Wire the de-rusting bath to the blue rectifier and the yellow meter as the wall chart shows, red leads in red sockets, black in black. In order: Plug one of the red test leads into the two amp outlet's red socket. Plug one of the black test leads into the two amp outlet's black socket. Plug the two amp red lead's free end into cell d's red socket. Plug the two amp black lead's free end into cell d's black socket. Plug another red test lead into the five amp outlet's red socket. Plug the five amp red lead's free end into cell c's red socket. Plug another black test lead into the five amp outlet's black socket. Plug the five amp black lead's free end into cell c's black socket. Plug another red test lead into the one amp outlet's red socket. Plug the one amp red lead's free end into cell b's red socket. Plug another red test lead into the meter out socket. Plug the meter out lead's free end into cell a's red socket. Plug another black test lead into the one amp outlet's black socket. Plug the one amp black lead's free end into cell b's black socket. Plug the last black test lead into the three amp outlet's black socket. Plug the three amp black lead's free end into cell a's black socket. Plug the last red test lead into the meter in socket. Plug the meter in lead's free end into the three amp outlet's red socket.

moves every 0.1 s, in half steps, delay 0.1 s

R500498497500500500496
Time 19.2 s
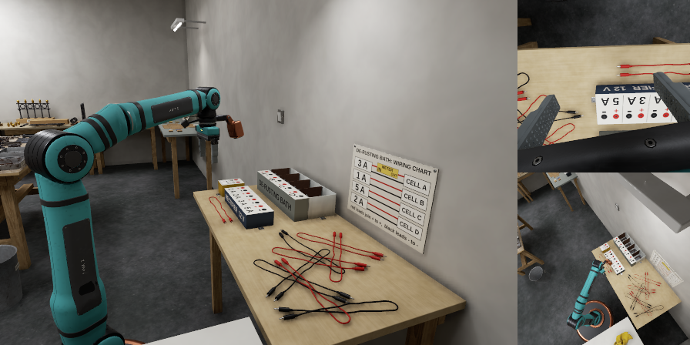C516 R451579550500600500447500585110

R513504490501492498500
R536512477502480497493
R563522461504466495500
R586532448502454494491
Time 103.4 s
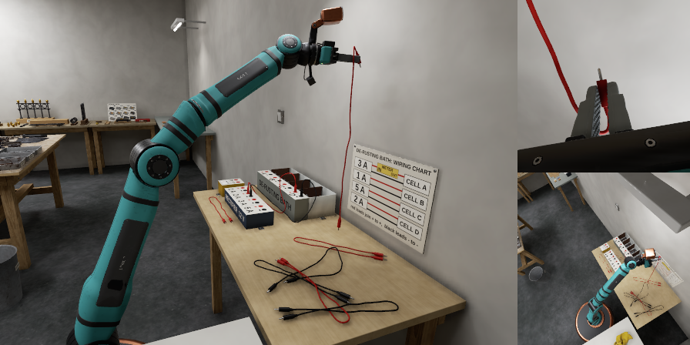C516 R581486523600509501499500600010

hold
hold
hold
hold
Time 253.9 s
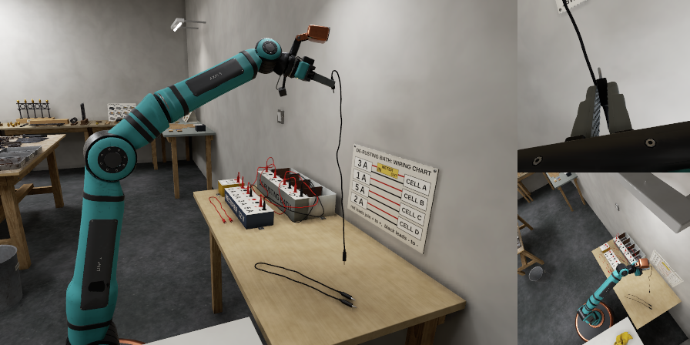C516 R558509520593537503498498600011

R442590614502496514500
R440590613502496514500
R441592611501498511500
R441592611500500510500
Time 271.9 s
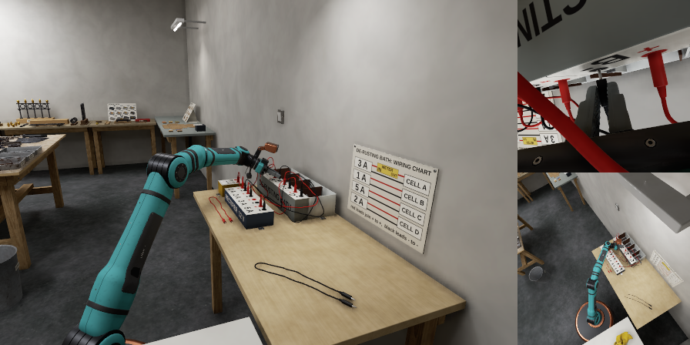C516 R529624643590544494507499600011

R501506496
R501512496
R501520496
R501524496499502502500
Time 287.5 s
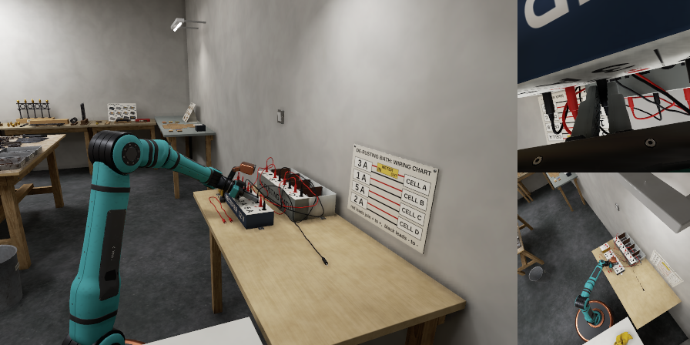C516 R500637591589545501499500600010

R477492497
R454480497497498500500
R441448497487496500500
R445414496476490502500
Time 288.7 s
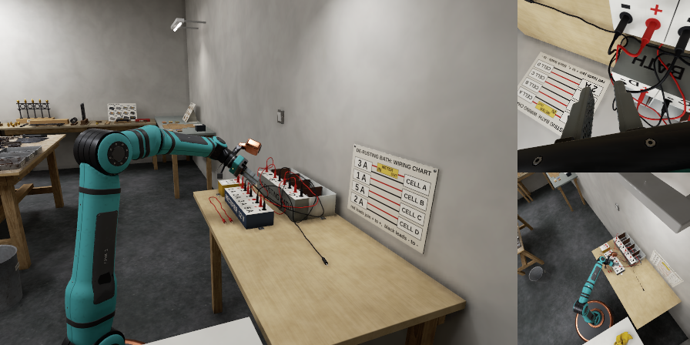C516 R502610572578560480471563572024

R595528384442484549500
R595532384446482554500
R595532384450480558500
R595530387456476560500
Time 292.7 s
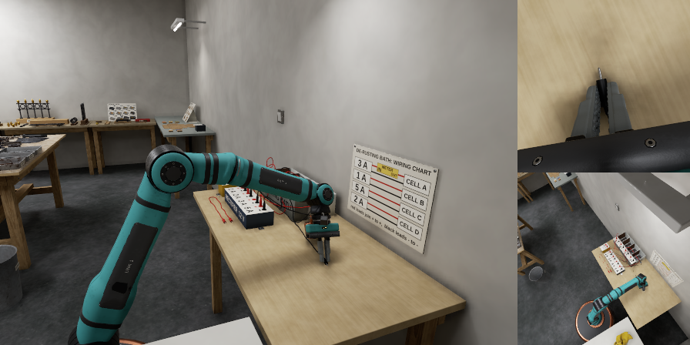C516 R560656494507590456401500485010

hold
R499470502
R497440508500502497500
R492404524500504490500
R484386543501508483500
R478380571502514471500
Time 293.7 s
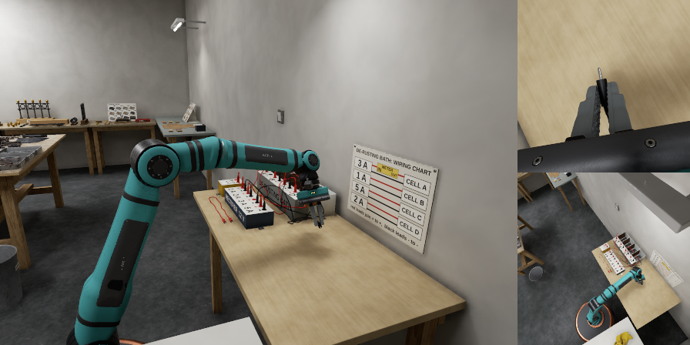C516 R555623514525587457404527499010

R465396614519520456500
R465396614522520456500
R465396614526520457500
R465398617527520458500
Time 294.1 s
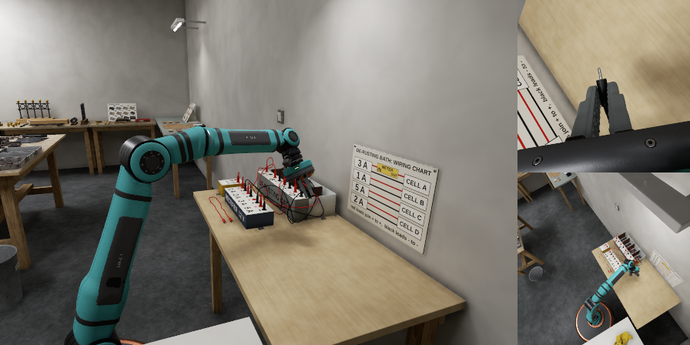C516 R549606533541583462414549514011

R465396617532520459500
R464404621533522460500
R463412626537522463500
R461428635537520465500
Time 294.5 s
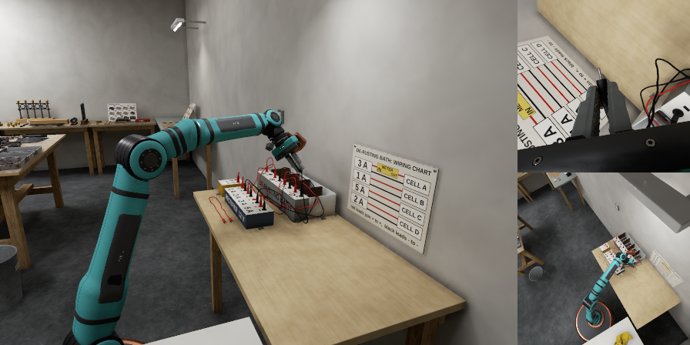C516 R542587555558576471433565536011

R459442641539520467500
R458462645537520468500
R460480649538520471500
R461498652538518474500
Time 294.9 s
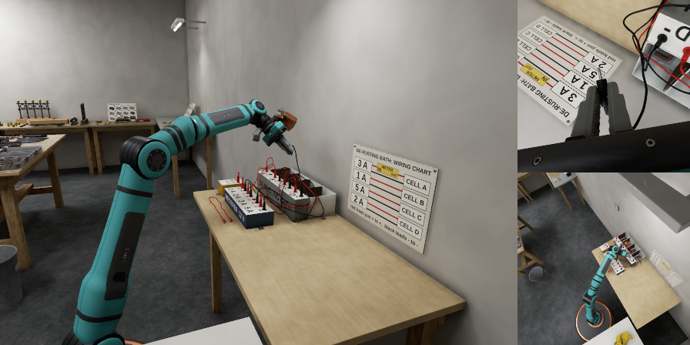C516 R535576582570568479455565561011

R462512650538516477500
R462528647537516478500
R461536645535516481500
R464542644535514481500
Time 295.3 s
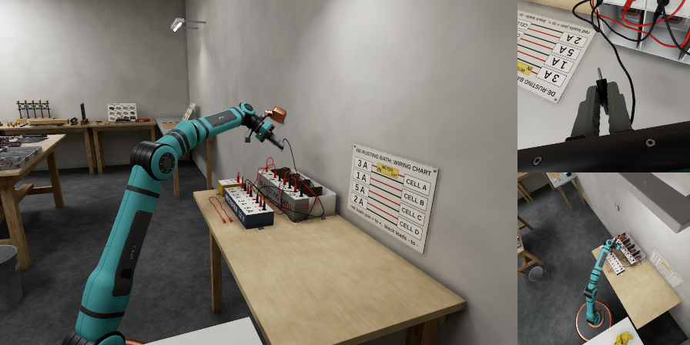C516 R527579614579560487475552582011

R464542644536514483500
R462542643539514482500
R462542643542514482500
R465544640543512483500
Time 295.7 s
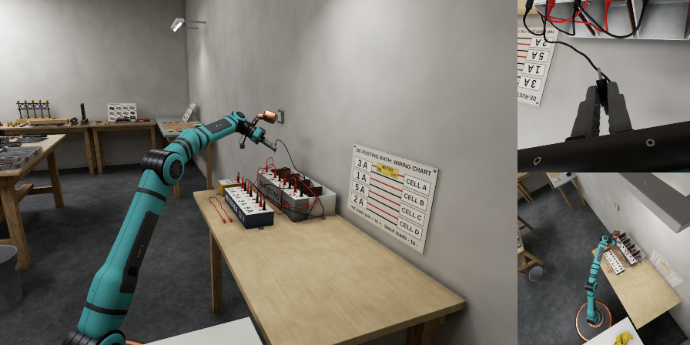C516 R521586638584554492486535593011

R469550635543512483500
R480566614538510487500
R495584588531508489500
R511594551521504493500
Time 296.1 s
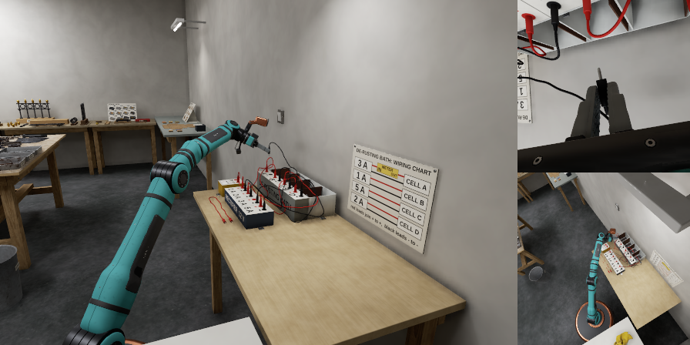C516 R515596664589546498497510599011

R517594523
R519576505504500498500
R516556499
R507530498502500501500
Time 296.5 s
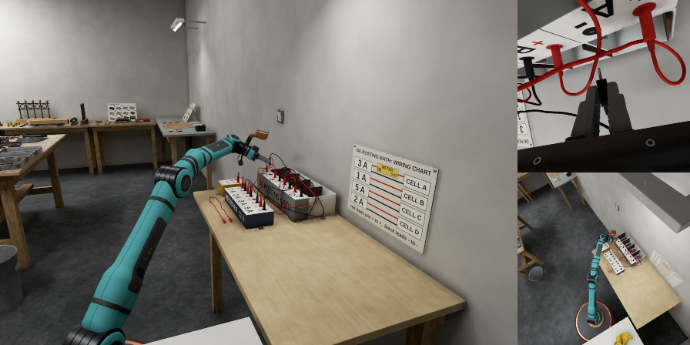C516 R518614671590543500499501600011

R502512497
R500500497
hold
hold
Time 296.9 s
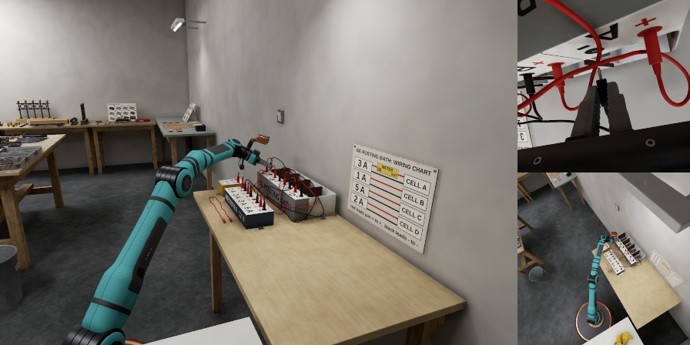C516 R519618671590544501499500600011

hold
hold
R499496494
R501496493
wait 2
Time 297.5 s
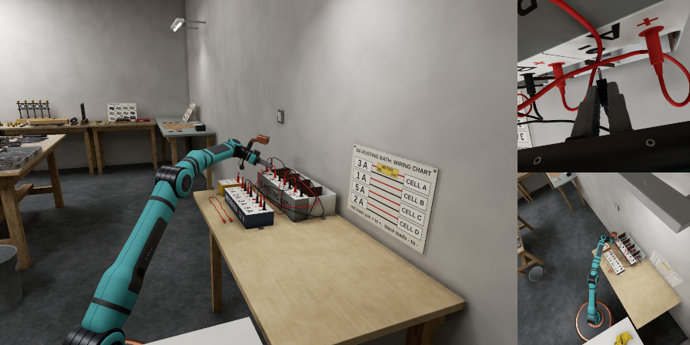C516 R519618671590544501499500600011

hold
R498502499
R498510499500498497500
R498516499
R498516499
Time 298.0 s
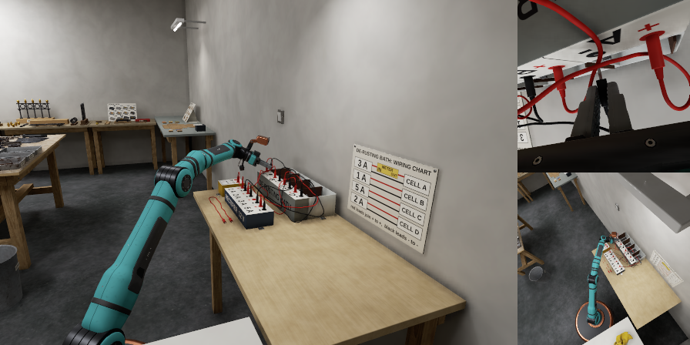C516 R519620671590543501499500600011

R498512499
R500510497
R500506497
R500506497
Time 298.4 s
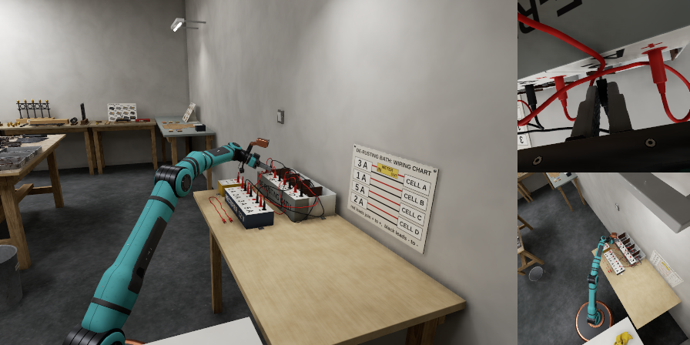C516 R519623671590543501498500600011

hold
hold
hold
hold
R500504497
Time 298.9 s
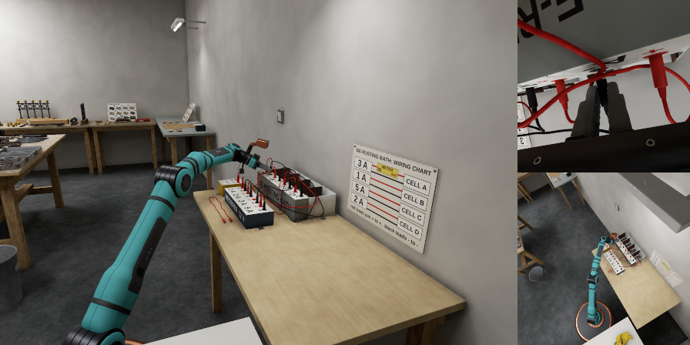C516 R519624671590543501498500600011

R500512497
R500518497
R500524497
R501522498
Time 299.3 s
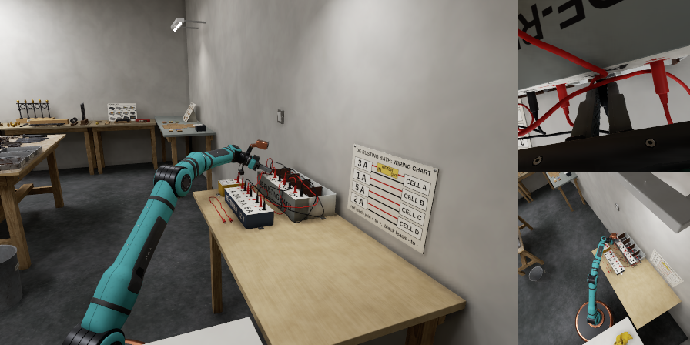C516 R519626671591542502498500600011

R501522498
R501518498
R501514498
R501506498
R501498498
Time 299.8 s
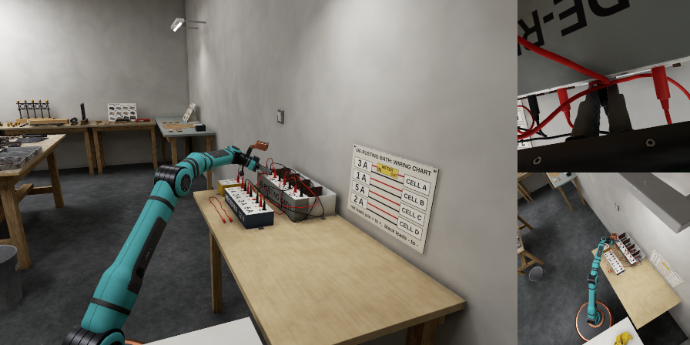C516 R519627671591541502498500600011

R501494498
hold
hold
R500494497503500500513
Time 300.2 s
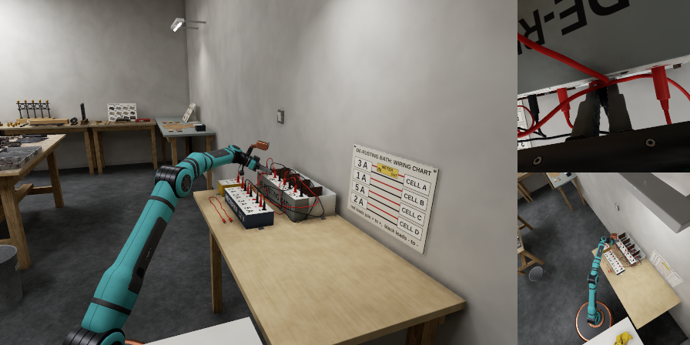C516 R519627671590543501499501600011

R497494498
R477490497
R455480496500500500500
R440450496493496502500
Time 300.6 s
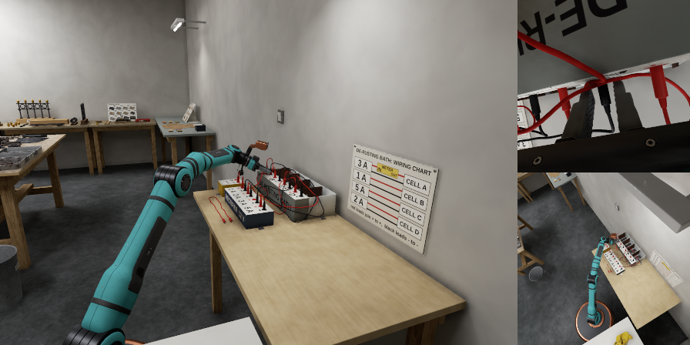C516 R516626671590543501499500600024

R442420496485490506500
R455390493475482513500
R464376485467474517500
R464394462454468523500
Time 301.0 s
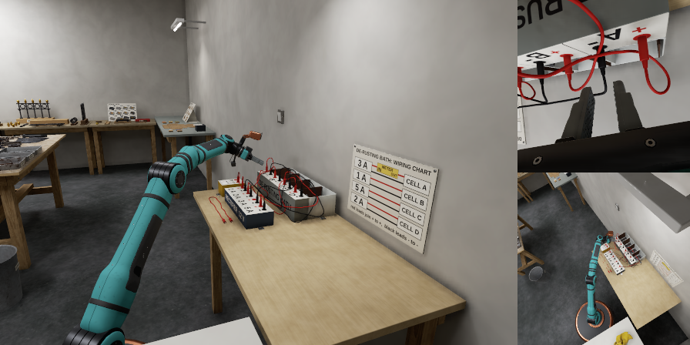C516 R506608671587549503488515598024

R456430436445464525500
R449476412440462529500
R444508396438462531500
R443530387440462532500
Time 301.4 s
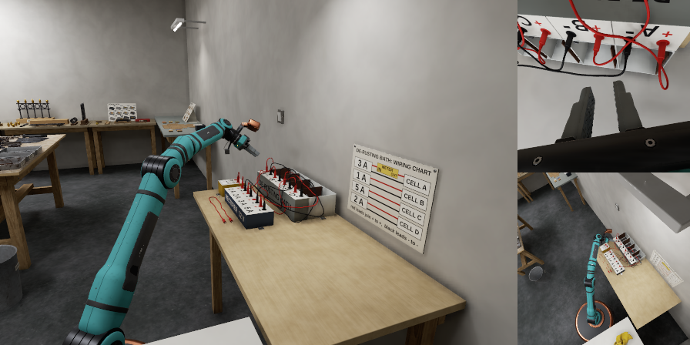C516 R498600659578563502464541584024

R441538383440462532500
R440540382443460534500
R439540379443458537500
R438540378447456540500
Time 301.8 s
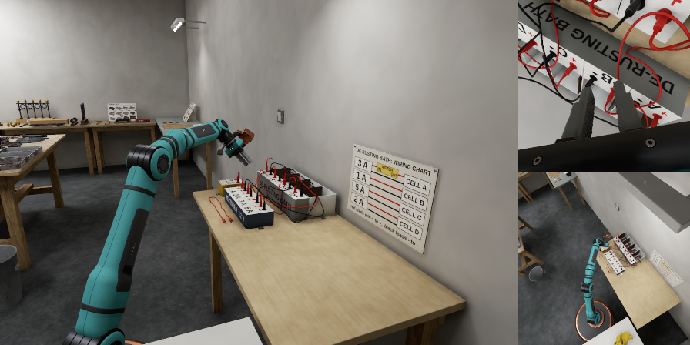C516 R487608638564577493436558551024

R439540377450454542500
R438540378454454543500
R439540377456452544500
R436540377459452547500
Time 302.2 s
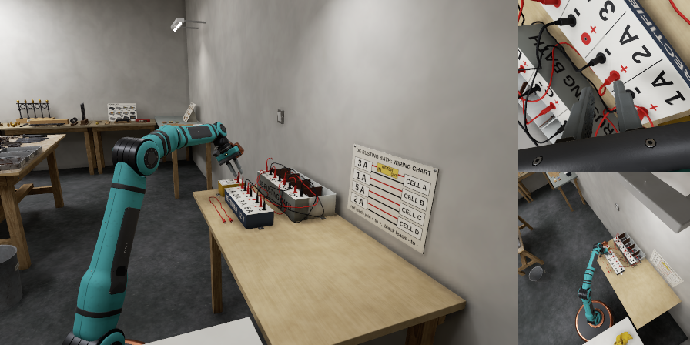C516 R474617612544588482411545504024

R436542377463450547500
R439546379468452548500
R447554383473456548500
R462564402481468538500
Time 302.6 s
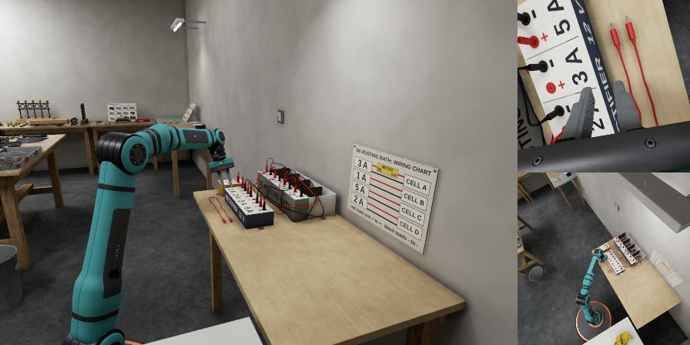C516 R464625592526593473406518471024

R479572423488478526500
R494566449493488515500
R500550470
R502526484
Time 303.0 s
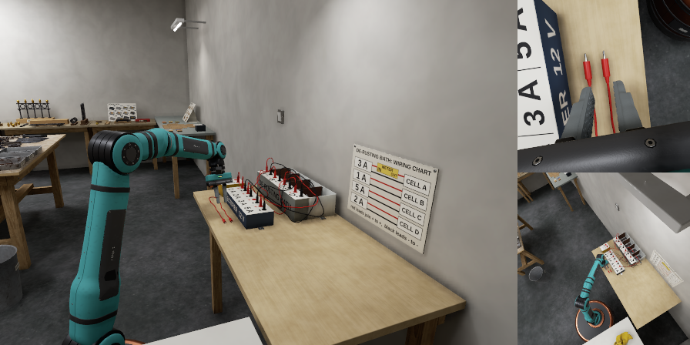C516 R460638579515594469410500457024

hold
R501500496
hold
hold
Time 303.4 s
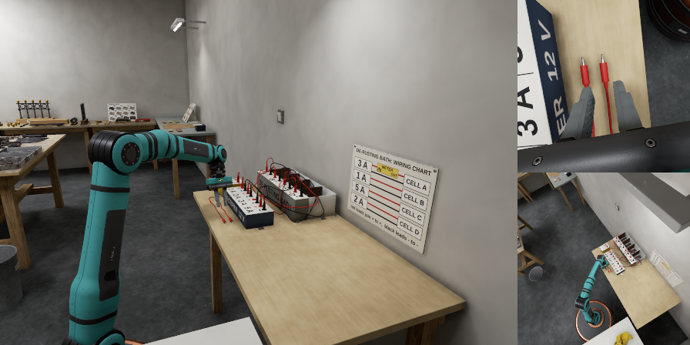C516 R460640578515594469410500457024

hold
R502520494491500495500
R503544490483500492500
R505562484483500492500
R509558479
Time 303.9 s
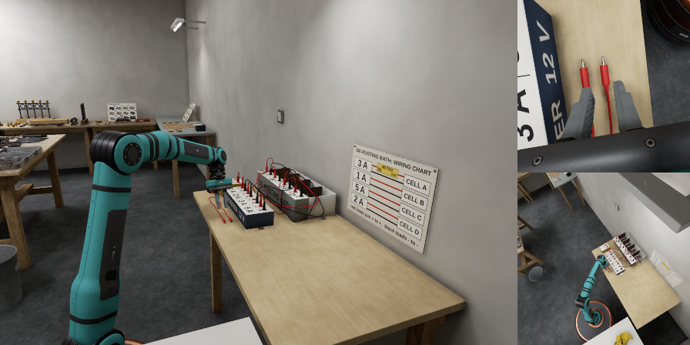C516 R461644578517592464410500457024

R508548476
R509540479
R504524485
hold
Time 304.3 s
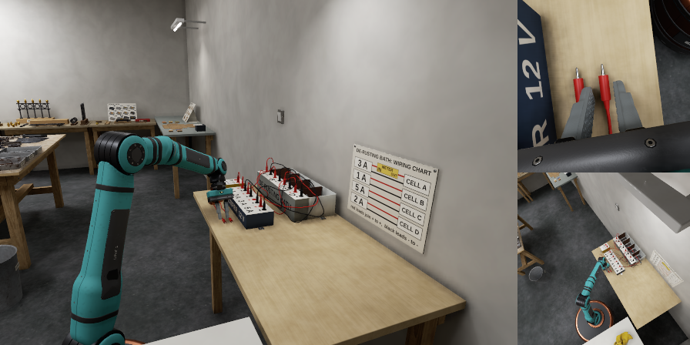C516 R463655574519590461410500457024

R500500497
hold
R500498497500500500476
R500496497
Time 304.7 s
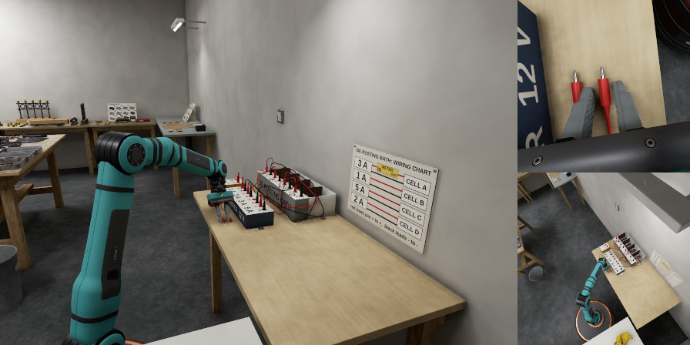C516 R463656573519590461410500457022

hold
hold
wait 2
R498472499
R499442502500500497500
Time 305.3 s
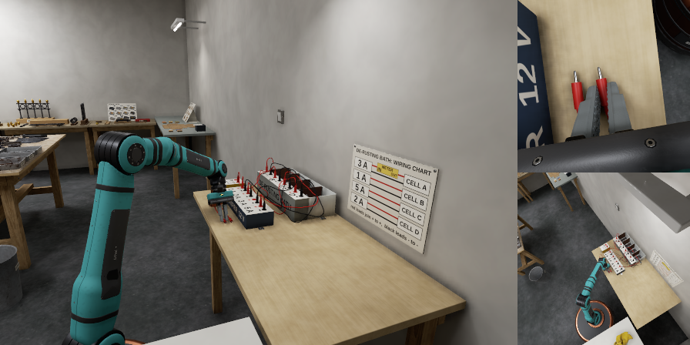C516 R463656573519590461410500457010

R500404510503504492500
R498380522505510486500
R498366542511518476500
R495366562517526465500
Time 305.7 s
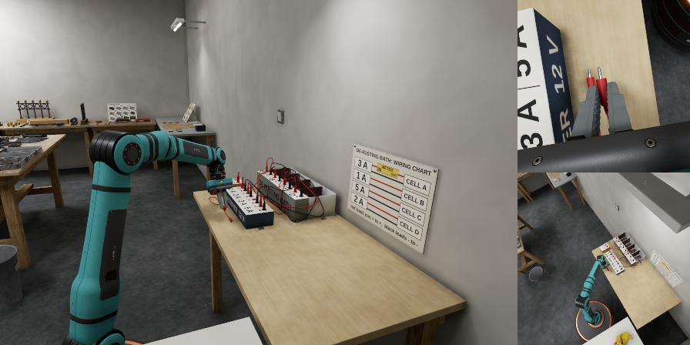C516 R463638576522590462408506461010

R494378586524536456500
R493394601532542449500
R494414609539546447500
R493430611544546446500
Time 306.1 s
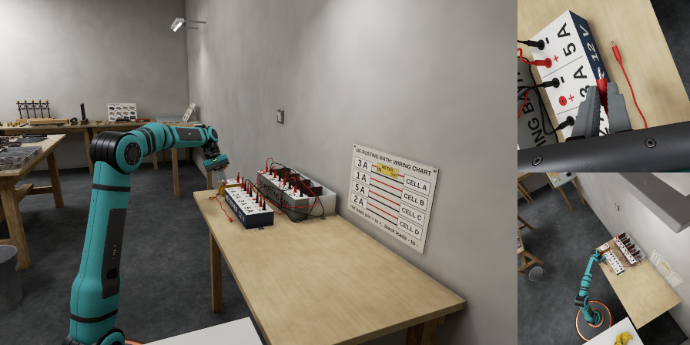C516 R462615595542586471409541492010

R496446613549546450500
R497456614551546451500
R499466618554544453500
R501476620554544456500
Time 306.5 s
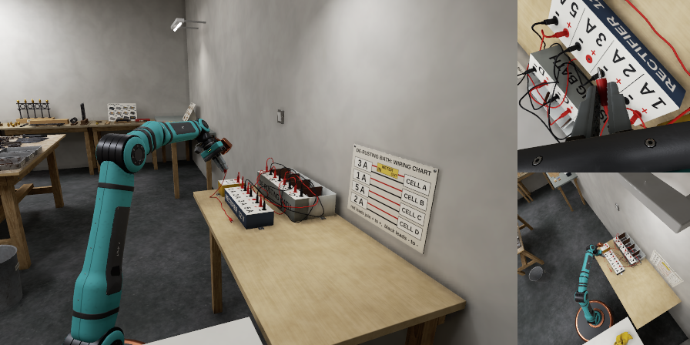C516 R461606617560578481430563534010

R504484622557542459500
R506494623561542461500
R509504626563540461500
R510512627565540462500
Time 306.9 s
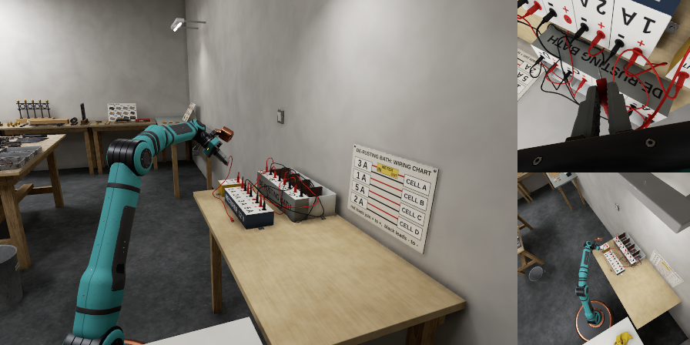C516 R462604640575566490461556573010

R510518627567536466500
R513524627569534467500
R514536619567530469500
R517552609562524472500
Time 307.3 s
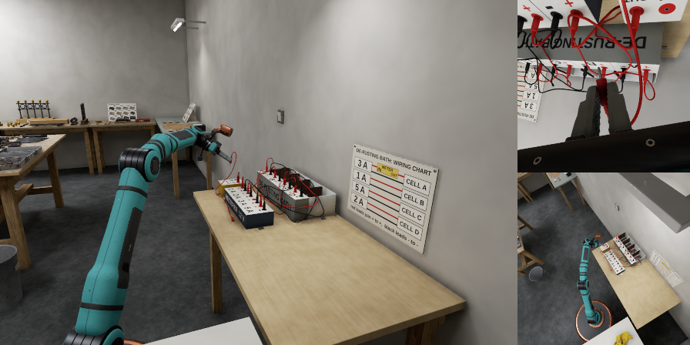C516 R464608661584554496487528595010

R519572580548516481500
R522584550531510489500
R518576522516504495500
R514556505
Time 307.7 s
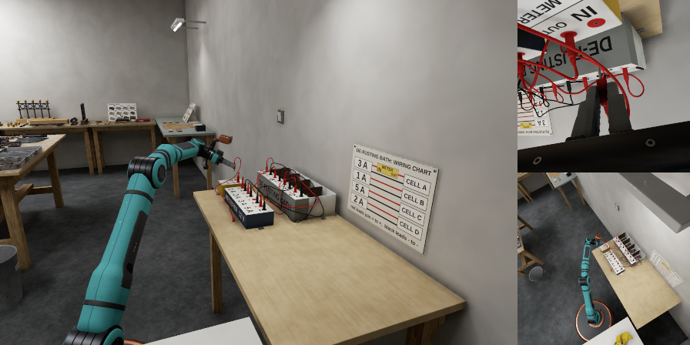C516 R468622675590544500499501600010

R507530498
R502512497500500500500
hold
hold
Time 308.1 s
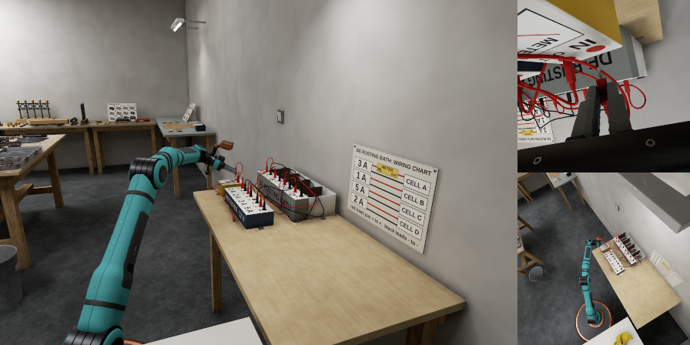C516 R469628676590544501499500600010

hold
hold
R501502498501500496500
R501510498501500493500
R501516498
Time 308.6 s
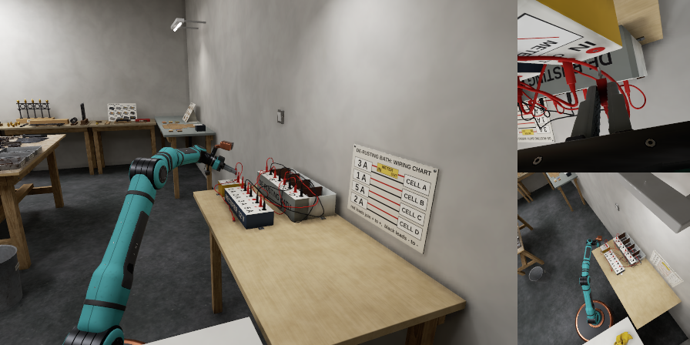C516 R470629676591542501499500600010

R500516497
R501512496
R500510497
R500506497
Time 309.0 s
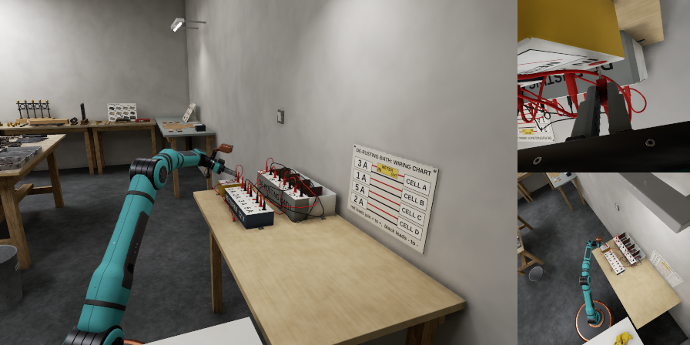C516 R470632676591541501499500600010

R500504497
R500502497
hold
hold
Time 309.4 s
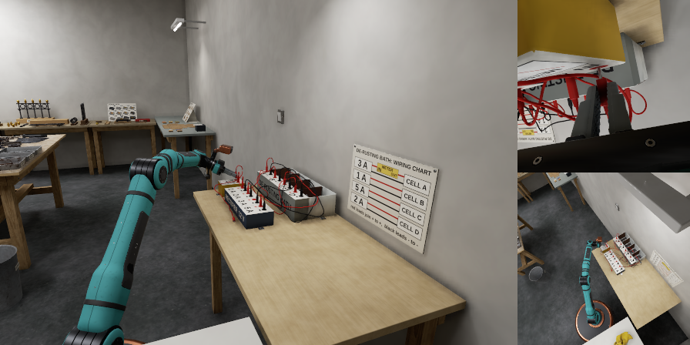C516 R469633676591541501499500600010

R501506498
R500510497
R500518497
R500522497
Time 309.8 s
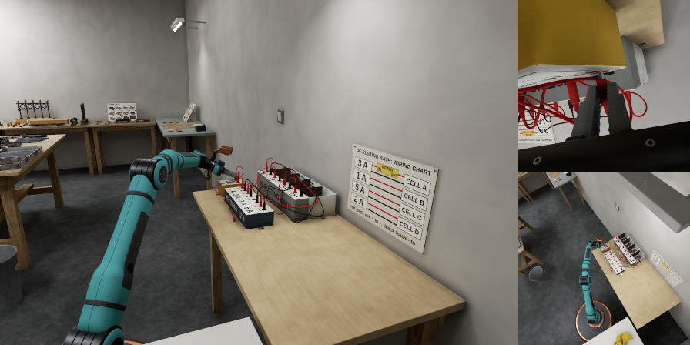C516 R469635676591541501499500600010

R500520497
R501518498
hold
hold
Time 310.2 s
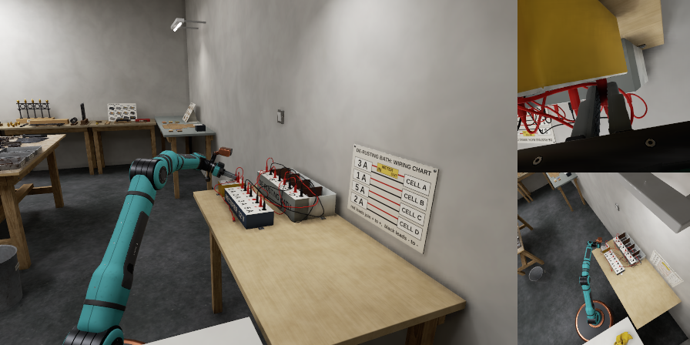C516 R469636676592539501499500600010

R502506497
R502498497
R502494497
R502492497
hold
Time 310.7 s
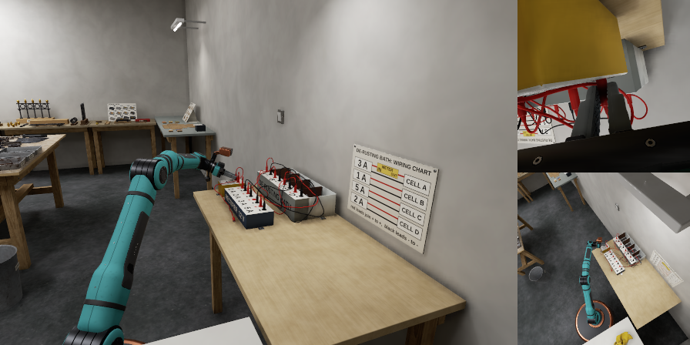C516 R469636676591541501499500600010

hold
R500494497501500498514
R497494498
R475488496
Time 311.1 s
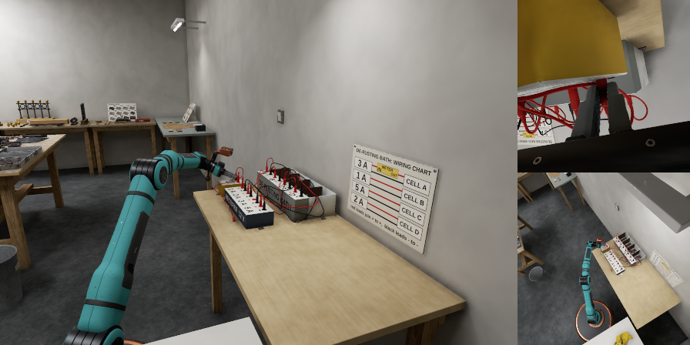C516 R470636676591541501499500600024

R451478498499498502500
R438444498491492508500
R442410496482482517500
R457382490472470526500
